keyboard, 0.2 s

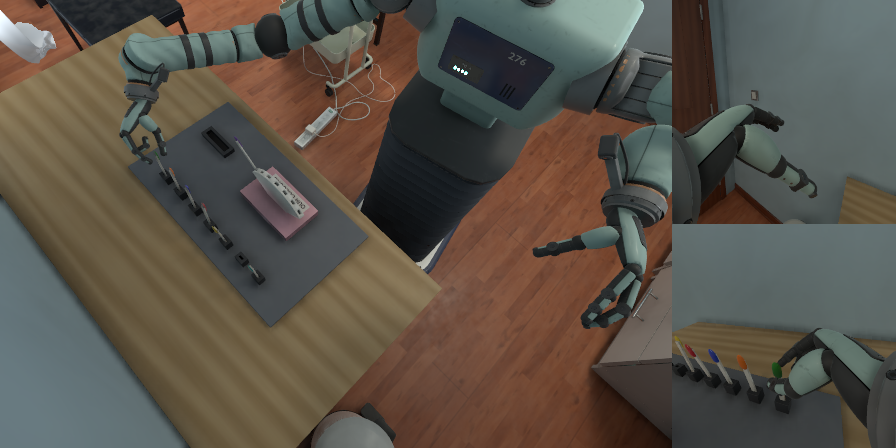R -335 723 453, 49 65 -58, -73 -6 -68, 11, tips 12 23 104, 13 56 105, 5 36 62. L 313 435 115, -76 54 -36, -19 35 92, 81, tips 13 10 103, 18 -89 104, 3 -89 105. Base. Camera 829, 7 92 39, 100 -8 0

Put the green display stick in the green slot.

R> x6 thumb 0 5 0 index 0 -5 0
